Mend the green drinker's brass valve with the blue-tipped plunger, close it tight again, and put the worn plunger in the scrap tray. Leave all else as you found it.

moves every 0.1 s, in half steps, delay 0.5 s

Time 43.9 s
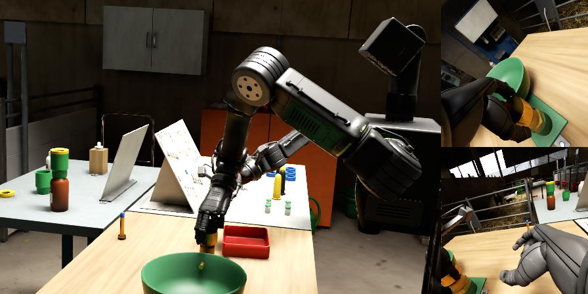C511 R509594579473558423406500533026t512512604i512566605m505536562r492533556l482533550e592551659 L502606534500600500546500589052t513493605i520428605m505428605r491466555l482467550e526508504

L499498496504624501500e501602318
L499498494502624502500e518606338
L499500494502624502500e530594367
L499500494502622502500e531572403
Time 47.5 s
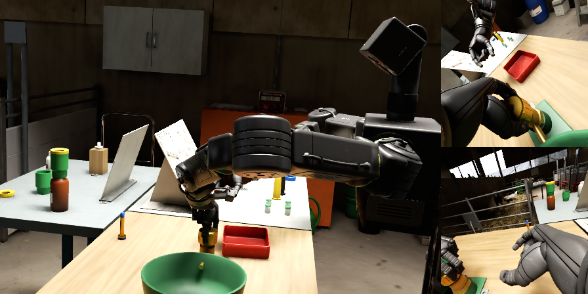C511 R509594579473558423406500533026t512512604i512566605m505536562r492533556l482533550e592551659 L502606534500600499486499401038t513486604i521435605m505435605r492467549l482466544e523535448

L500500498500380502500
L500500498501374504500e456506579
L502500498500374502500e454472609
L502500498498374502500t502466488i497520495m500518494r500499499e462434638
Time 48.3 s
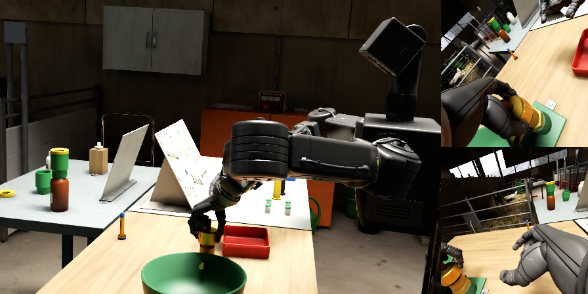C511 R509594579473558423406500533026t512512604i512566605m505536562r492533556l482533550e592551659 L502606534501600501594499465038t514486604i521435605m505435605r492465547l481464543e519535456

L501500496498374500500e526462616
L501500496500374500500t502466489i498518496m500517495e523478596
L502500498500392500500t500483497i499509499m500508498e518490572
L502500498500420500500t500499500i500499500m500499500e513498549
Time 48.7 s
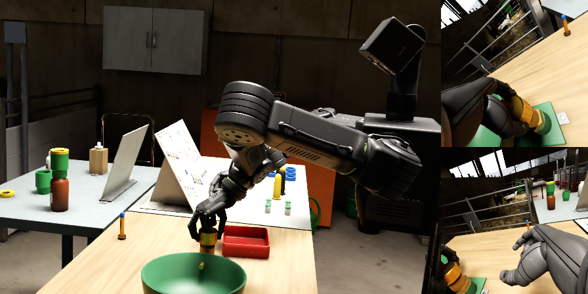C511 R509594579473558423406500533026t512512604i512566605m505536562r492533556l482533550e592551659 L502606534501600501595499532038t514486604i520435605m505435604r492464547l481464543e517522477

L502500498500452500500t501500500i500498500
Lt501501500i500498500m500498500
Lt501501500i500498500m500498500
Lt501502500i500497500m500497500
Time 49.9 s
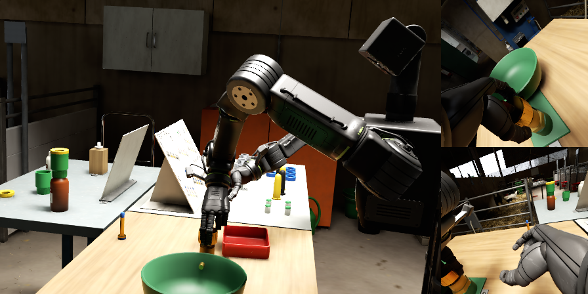C511 R509594579473558423406500533026t512512604i512566605m505536562r492533556l482533550e592551659 L502606534500600500507500600053t513495604i520429605m506428605r492465548l482466544e523513504

L504500497500624500500l500500501e487498423
L502498498502624500500l500500501
L502500498502624500500l500500501e482520385
L504498499502624502500l501500502e478550356
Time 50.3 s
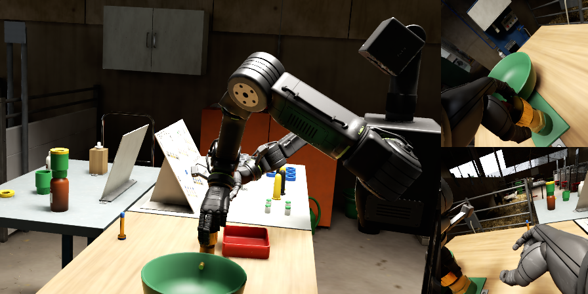C511 R509594579473558423406500533026t512512604i512566605m505536562r492533556l482533550e592551659 L502606534500600500535500594052t513493604i520429605m506428605r492466555l482467547e525509503

L504500499502624502500l500500501e480582327
L502500498502624502500e496602321
L499500494502624502500e516606332
L497498494502624502500e529598359
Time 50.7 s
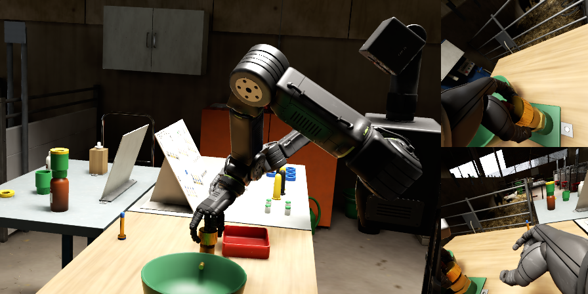C511 R509594579473558423406500533026t512512604i512566605m505536562r492533556l482533550e592551659 L502606534501600500590499543052t513493604i520429605m506428605r492466555l482467548e523509488

L497498494502622502500e532576395
L497498496504614501500
L498498498504602499500e511510478
L494498501504594499500e500530488
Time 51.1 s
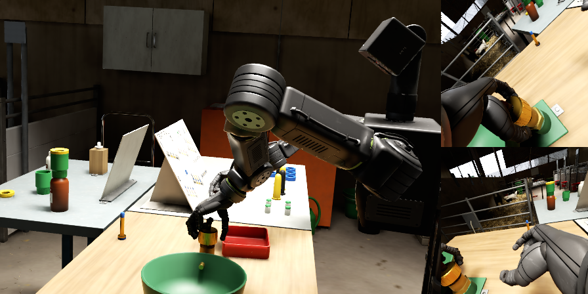C511 R509594579473558423406500533026t512512604i512566605m505536562r492533556l482533550e592551659 L503606534501600499594499467052t513493604i520429605m506428605r492466555l482467550e521524458

L494498501502596500500e491558495
L498498498504606499500
L502498500504616499500
L504496501504622499500
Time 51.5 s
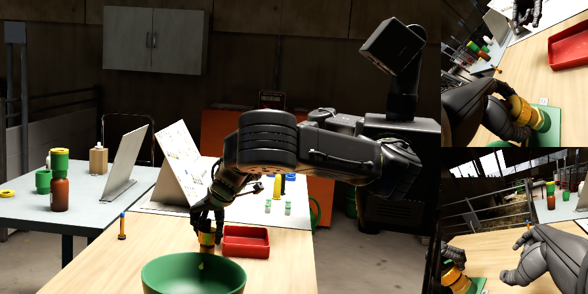C511 R509594579473558423406500533026t512512604i512566605m505536562r492533556l482533550e592551659 L503606533500600498546498411052t513493604i520429605m506428605r492466555l482467550e526533445

L505498503502624500500e460522574
L504498501502626500500e458504591
L504498501502626500500e460476606
L504500501500622500500t500497500i500503500m499503500e468436623
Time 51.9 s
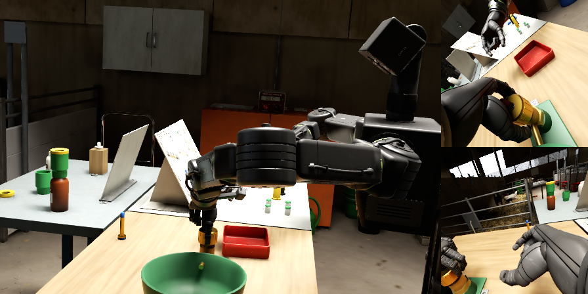C511 R509594579473558423406500533026t512512604i512566605m505536562r492533556l482533550e592551659 L502606533500600498495498400052t513493604i520429605m506428605r492466555l482467550e524540445

L502498502500598502500t500494500i500505500m499505500e482410622
L500496498498568502500i500505500e496412603
L497496496498536502500t500499500i500505500m500505500
Lt499501500i500505500m500504500
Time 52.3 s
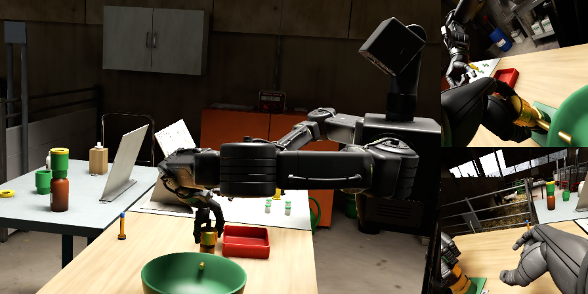C511 R509594579473558423406500534026t512512604i512566605m505536562r492533556l482533550e592551659 L502606533500600500421500439052t513493604i520429605m506428605r492466555l482467550e516545461

Li501500500m500504500
L499500496498496502500t500493500i500503500m500502500
L500500498498482500500t501477496i499510498m500509498r500500498l501500499
L500500498500464500500t503465490i498518496m500516495l501500498e501512466
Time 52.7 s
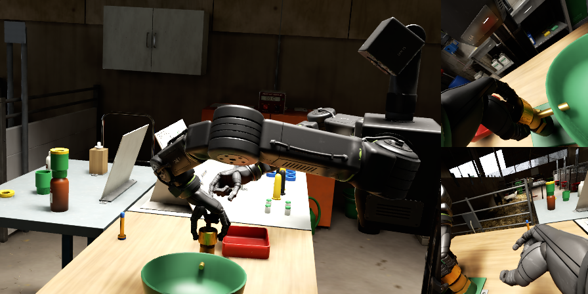C511 R509594579473558423406500533026t512512604i512566605m505536562r492533556l482533550e592551659 L503606534501600501401501487045t513490604i520433605m505432605r492466555l482467550e514533476

L502500498500432500500t504464487i498520495m500519493r500500497e505526433
L502500498500402500500t504463487i497522495m500521493l500500498e514542397
L501498496500382500500r500500498l500500498e524550382
L501498496502376500500t505463486r500500498
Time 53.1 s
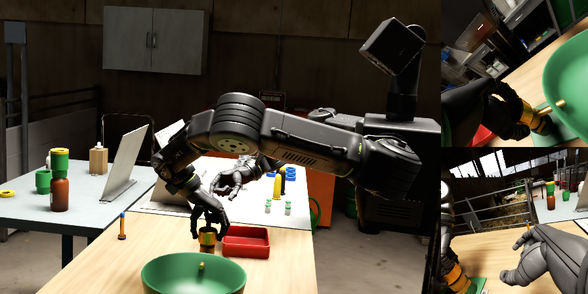C511 R509594579473558423406500533026t512512604i512566605m505536562r492533556l482533550e592551659 L502606534500600500400500492041t513488604i520434605m505434605r492466555l482467550e514530478

L499500496502374500500r500500498l500499498
L500500498502376500500e539484428
L500500498502384500500i497522494r500500498l500499498e535476445
L500500498502394502500
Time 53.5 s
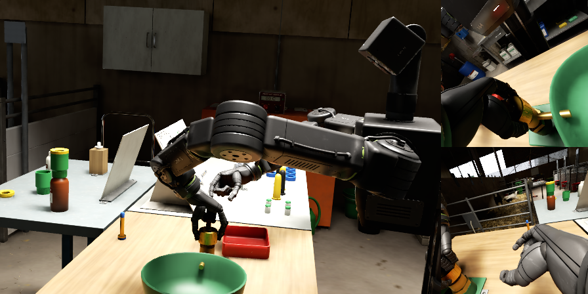C511 R509594579473558423406500533026t512512604i512566605m505536562r492533556l482533550e592551659 L502606534500600499409500458038t512486604i521436605m505435605r492466553l482467547e515534468

L502500498502404500500e518436502
L504500497500412500500r500499498l500499499e511458505
L504500497500418498500
L504502497500414500500
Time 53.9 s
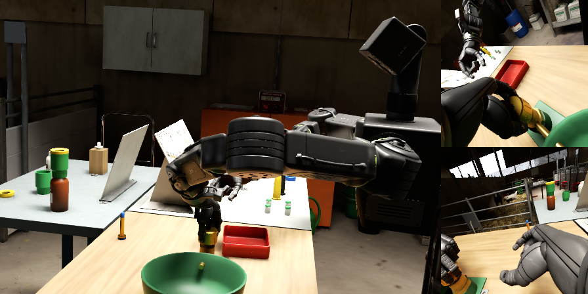C511 R509594579473558423406500533026t512512604i512566605m505536562r492533556l482533550e592551659 L502606534500600499473499404038t512485604i521435606m505435605r492466550l482466545e523535448

L502502498500400502500
L502500498500384502500t506464486r499499499
L500500498500376502500e460518564
L502500498500374502500e457492597
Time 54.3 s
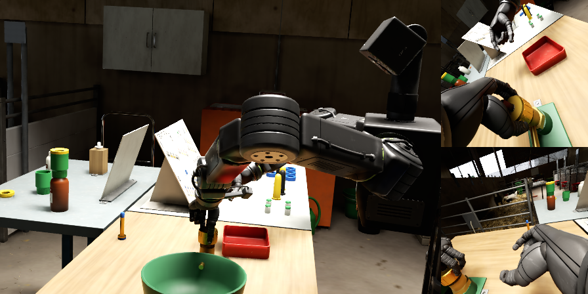C511 R509594579473558423406500533026t512512604i512566605m505536562r492533556l482533550e592551659 L502606534500600499532499405037t512485604i522435606m506435605r492466548l482465543e526528447

L502502500498374500500e461452630
L502502500498374500500e477422655
L502502500496374501500e496408666
L502500498496374501500e518410665
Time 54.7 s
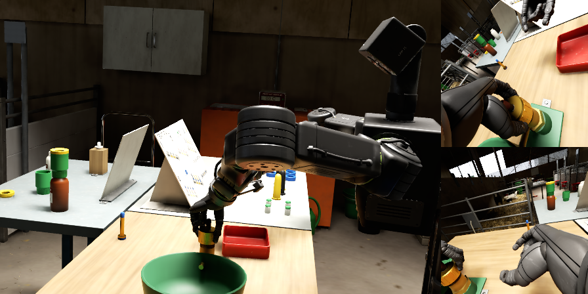C511 R509594579473558423406500533026t512512604i512566605m505536562r492533556l482533550e592551659 L502605534501600500582499443037t513485604i522435606m506435605r492465547l482465543e522533451

L502500498496374501500e531428653
L502500498496374501500e530456629
L502500498498374500500e524480604
L502502498498384500500t502476494i498513498m499512497e514498575
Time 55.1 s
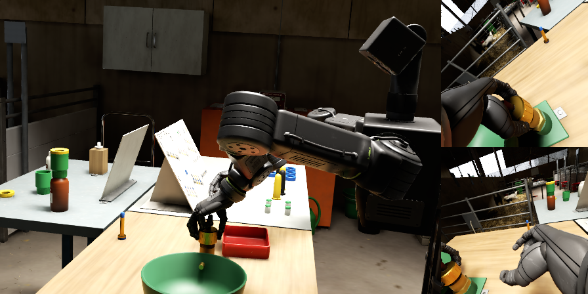C511 R509594579473558423406500533026t512512604i512566605m505536562r492533556l482533550e591551659 L502605534501600501600499507037t514486604i522436605m505436605r491465547l482465543e517526468

L500500498500410500500t500496500i500502500m500502500
L502502498500440498500t500501500i500499500m500499500e502510526
L502502498500470498500t501501500i500498500m501499500
Lt502501500i500498500m500498500
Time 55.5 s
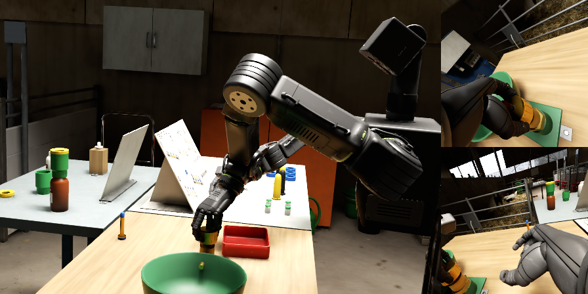C511 R509594579473558423406500533026t512512604i512566605m505536562r492533556l482533550e592551659 L502605534500600501566499575038t514487604i522436605m505436605r491465547l482465543e521512494

Lt501501500i500497500m500498500
Lt501506500i499494500m500493500r500500501l500501502
Lt500505500i499494500m500493500r500501503
Lt499503500i499497500m500496500r500502506l501502504
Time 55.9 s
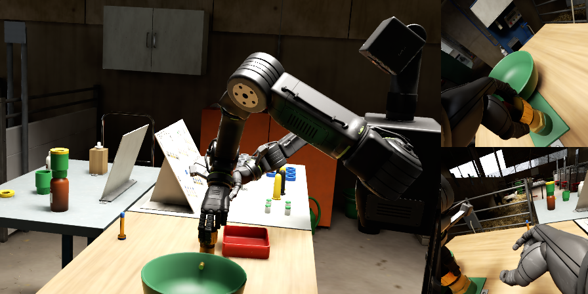C511 R509594579473558423406500533026t512512604i512566605m505536562r492533556l482533550e592551659 L502605534500600500510500599042t512489605i522435605m505435605r491465547l482465543e523512504

L502498498500506500500t499500500m499500500r500501505l500501503
L502496498500522500500t499499500i499500500m500501500l500500503
L502496498500548502500r500499503l500500501
L502498498500580502500r500500502l500500501
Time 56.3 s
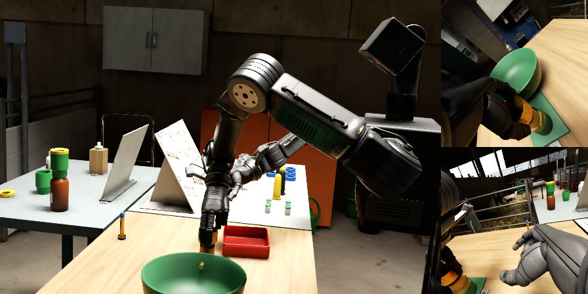C511 R509594579473558423406500533026t512512604i512566605m505536562r492533556l482533550e592551659 L502606534500600500508500600047t514491605i522431606m505431605r491465547l482465543e523512505

L502498498500606500500t500499500l500500501
L502498498500620500500r500500501e496486440
L502498498502624500500r500500501l501500501e484502413
L502500498502624500500e484508397
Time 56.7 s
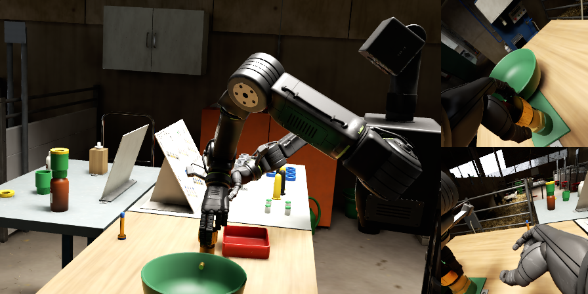C511 R509594579473558423406500533026t512512604i512566605m505536562r492533556l482533550e592551659 L502605534500600500516500599053t513494605i520428606m505428605r491466553l481466548e524511504

L502500498502624500500e481532373
L504500499502626502500l500501501e479564343
L504498499502624502500e486592322
L501498496502624502500e504606324
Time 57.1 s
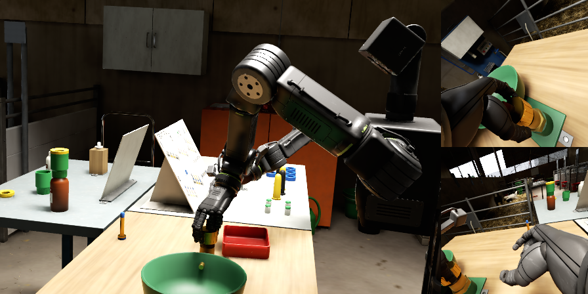C511 R509594579473557423406500533026t512512604i512566605m505536562r492533556l482533550e592551659 L502605534500600499573500569052t513493605i520428606m505428605r491466555l481466549e524508495

L499498494502624502500e521608344
L497500494502624502500e531594371
L497500494502620502500e529560415
L497500496504610501500
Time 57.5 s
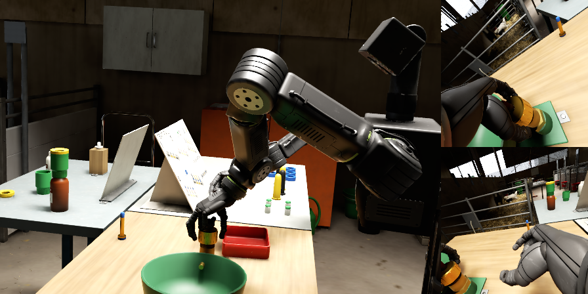C511 R509594579473558423406500533026t512512604i512566605m505536562r492533556l482533550e592551659 L503605534501600500600499507052t513493605i520428606m505428605r491466556l482467550e521512478

L496498499504600501500e508516483
L494496501504598499500e497546490
L496498501504602499500
L500498500504612499500
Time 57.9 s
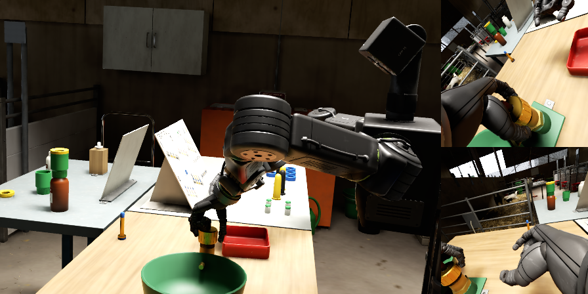C511 R509594579473558423406500533026t512512604i512566605m505536562r492533556l482533550e592551659 L503605534501600498576498435052t513493605i520428606m505428605r491466556l482467550e523530450

L502498500504618499500
L504498501502624500500e461534566
L505498503502626500500e457518585
L503498504502626500500e456492605
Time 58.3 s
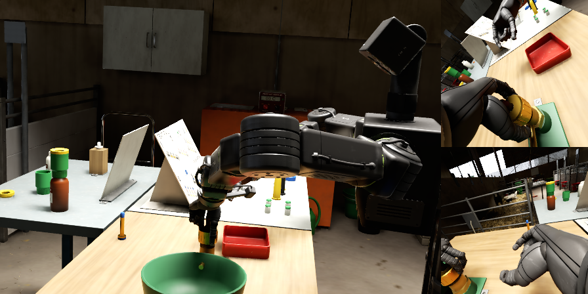C511 R509594579473558423406500533026t512512604i512566605m505536562r492533556l482533550e592551659 L502605533500600498512498401052t513493605i520428606m505428605r491466556l482467550e525539444

L504500501500626500500e462454620
L502498502500612500500t500495500i500504500m500505500e475418627
L502496500498584502500e490406616
L499496496498550502500t500495500i500505500m500505500e501426583
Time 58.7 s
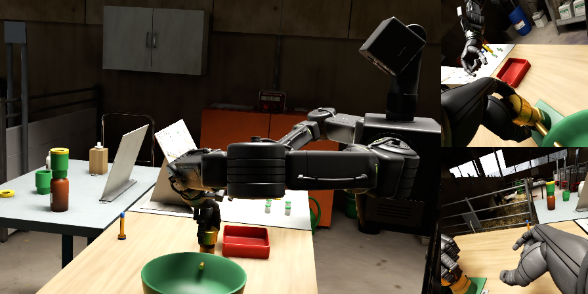C511 R509594579473558423406500533026t512512604i512566605m505536562r492533556l482533550e592551659 L502605533500600500442500418052t513493605i520428606m505428605r491466556l482467550e519546454

Lt500501500i500505500m500505500
Li500505500m500505500
L499498496i500505500m500499500
L500500498498490502500t500493499i500504499m500503499
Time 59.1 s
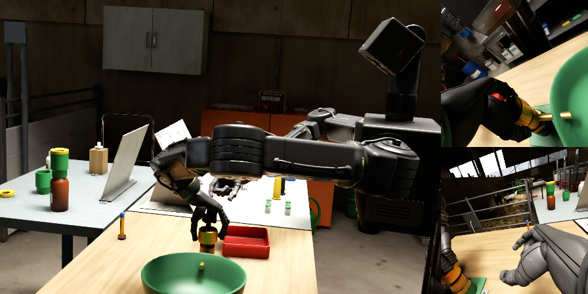C511 R509594579473558423406500534026t512512604i512566605m505536562r492533556l482533550e592551659 L503606534501600501404501472050t513492605i520429606m505429605r491466556l482467550e514539469

L500500498498476502500t501477496i499510498m500511497r500500498l501500498e499512478
L500500498500448500500t503465490i498517496m499518495e502526443
L500500498500416500500t504464488i498520495m499520493r500500497e510540408
L500500498500390500500t504463487i498521494m499521493l501500498e519546388
